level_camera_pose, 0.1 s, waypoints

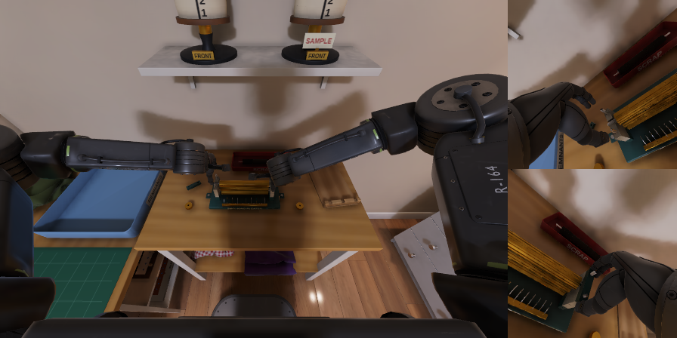R 72 487 366, 1 100 0, 11 0 99, 54, tips 13 6 105, 20 74 105, 5 71 105, -8 34 51, -18 33 46. L -142 449 367, 0 100 0, 9 0 -100, 53, tips 13 -6 104, 19 -72 105, 5 -72 105, -8 -34 56, -18 -33 50. Base. Head 0 49. Camera 589, 0 75 66, 100 0 0
R518622341501600500511500599054t500500500i500500500m500500500r500500500l500500500 L464612342500600500509500400053t500500500i500500500m500500500r500500500l500500500 B500500500 E500500

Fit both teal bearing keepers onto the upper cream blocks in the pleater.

R518622342500600500510500599039t501508500i499492500r500500499l500500499 L464612342500600501509501400053i500502500 E501500
